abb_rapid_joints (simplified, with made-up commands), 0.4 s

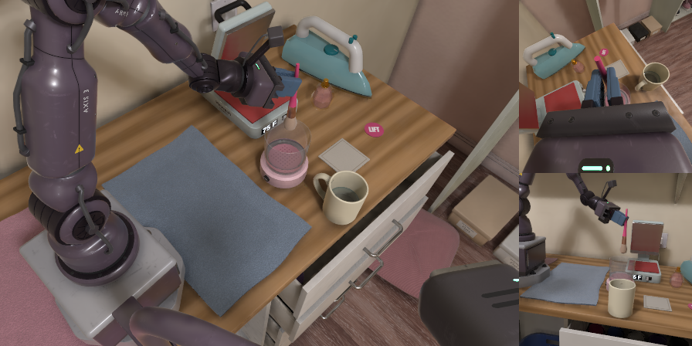R joints -2 15 6 133 -131 42 -27, 435 -33 285, 83 -39 -40, -42 -91 0, 9. Camera -37 -370 792, 45 38 -81, 68 -73 3
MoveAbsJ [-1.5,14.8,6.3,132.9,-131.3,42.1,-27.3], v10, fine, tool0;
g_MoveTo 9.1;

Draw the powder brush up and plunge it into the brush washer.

MoveAbsJ [-1.1,21.8,6.9,133.6,-136.7,47.9,-20.4], v100, fine, tool0;
g_MoveTo 1.3;
